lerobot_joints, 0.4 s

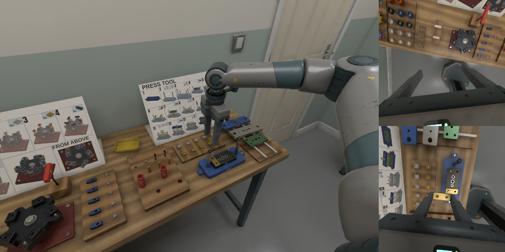R joints 103 53 -106 105 -84 83 -41, 592 -327 956, 0 0 -100, -100 -1 0, 55. L joints 110 76 -78 128 -65 111 -98, 391 401 1126, 0 0 -100, 41 -91 0, 128. Torso joints 683. Base. Camera 135 -34 1422, 73 -31 -61, -39 -92 0
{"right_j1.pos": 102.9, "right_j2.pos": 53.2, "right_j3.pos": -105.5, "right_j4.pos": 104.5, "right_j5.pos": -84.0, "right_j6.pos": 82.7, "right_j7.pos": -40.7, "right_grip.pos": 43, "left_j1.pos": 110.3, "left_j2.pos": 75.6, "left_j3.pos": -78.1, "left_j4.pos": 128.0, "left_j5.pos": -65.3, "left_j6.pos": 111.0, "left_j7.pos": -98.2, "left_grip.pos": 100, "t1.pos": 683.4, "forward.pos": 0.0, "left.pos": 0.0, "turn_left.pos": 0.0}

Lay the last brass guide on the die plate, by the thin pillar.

{"right_j1.pos": 101.1, "right_j2.pos": 62.6, "right_j3.pos": -108.7, "right_j4.pos": 107.2, "right_j5.pos": -88.0, "right_j6.pos": 80.1, "right_j7.pos": -50.9, "right_grip.pos": 35, "left_j1.pos": 110.3, "left_j2.pos": 75.5, "left_j3.pos": -78.1, "left_j4.pos": 127.9, "left_j5.pos": -65.3, "left_j6.pos": 111.1, "left_j7.pos": -98.2, "left_grip.pos": 100, "t1.pos": 682.6, "forward.pos": 0.0, "left.pos": 0.1, "turn_left.pos": 0.0}
